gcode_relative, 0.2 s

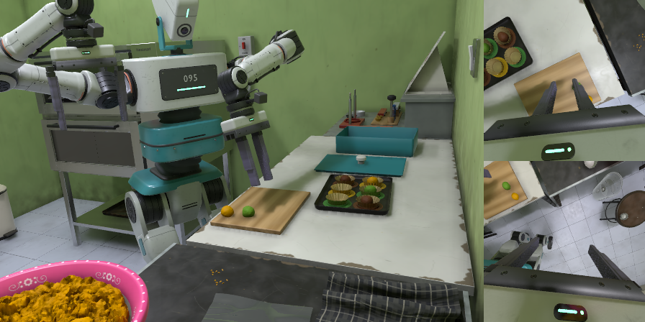R 358 -362 293, 0 0 -100, 0 -100 0, 128. L 526 -17 106, 28 8 -96, 25 -97 -1, 41. Base. Camera 1327 -592 438, -81 52 -28, 56 83 -7

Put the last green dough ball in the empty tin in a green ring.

T2 G91 G1 X-4.2 Y-30.3 Z-17.9 A0.0 B-0.1 C0.3 S41.0
